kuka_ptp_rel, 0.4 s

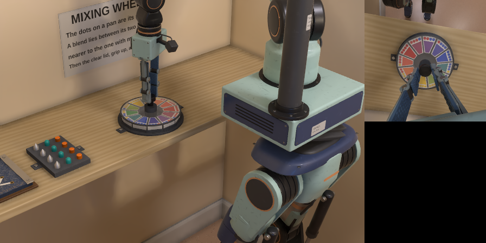R joints 29 52 62 124 -67 49 -127, 401 144 86, 1 1 -100, -40 92 0, 30. Torso joints 420. Base. Camera -773 1053 861, 65 -57 -51, -66 -75 1

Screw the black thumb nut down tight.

PTP_REL {A1 -4.27, A2 -5.07, A3 -6.30, A4 -0.06, A5 5.85, A6 -5.88, A7 41.05}
GRIP(20.3)
